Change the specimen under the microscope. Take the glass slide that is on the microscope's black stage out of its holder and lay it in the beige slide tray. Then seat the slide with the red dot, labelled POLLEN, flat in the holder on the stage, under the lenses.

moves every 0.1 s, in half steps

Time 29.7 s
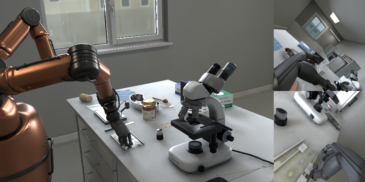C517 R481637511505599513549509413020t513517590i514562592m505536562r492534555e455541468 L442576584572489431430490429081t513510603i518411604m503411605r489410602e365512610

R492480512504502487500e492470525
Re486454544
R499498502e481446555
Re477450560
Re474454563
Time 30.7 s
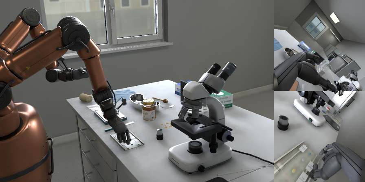C517 R480634513511598515549508413020t513517590i514562592m505536562r492534555e443520497 L442576584572489431430490429081t513510603i518411604m503411605r489410602e365512610

R500498500e462486566
Re460492565
Re459496563
R500500500498502499500e459502563
Re460506561
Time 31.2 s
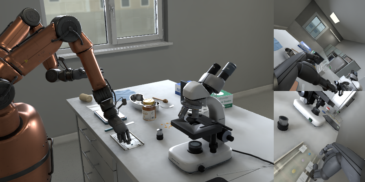C517 R480634513511598515549508413020t513517590i514562592m505536562r492534555e432518514 L442576584572489431430490429081t513510603i518411604m503411605r489410602e365512610

R500498500e459508556
Re461512551
Re465514545
Re468514540
Re472514535
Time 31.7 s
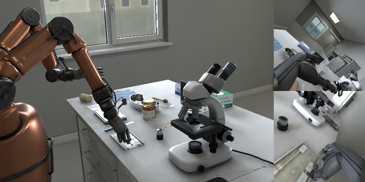C517 R480634513511598514548507413020t513517590i514562592m505536562r492534555e423521527 L442576584572489431430490429081t513510603i518411604m503411605r489410602e365512610

Re476516530
Re477514526
Re480514523
R498498508501500496500t500501500i500499499e473514527
R487494529504500489500t501506499i501493498m500500499r500500499
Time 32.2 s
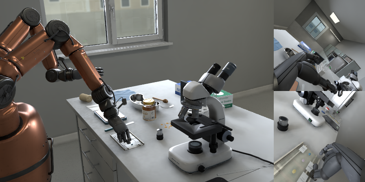C517 R480634513512598515549507413019t513517590i514562592m505536562r492534555e416525535 L442576584572489431430490429081t513510603i518411604m503411605r489410602e365512610

R475494551505502483500t500502500i500498500m501500500r500500501
R469498566505504478500t501508498i501493498m500500499r500500499
R469502572505504478500t500498500i500500501m500500501r500500501
R468502574504504480500t500498501i500501501
R470504568505504483500t500497501
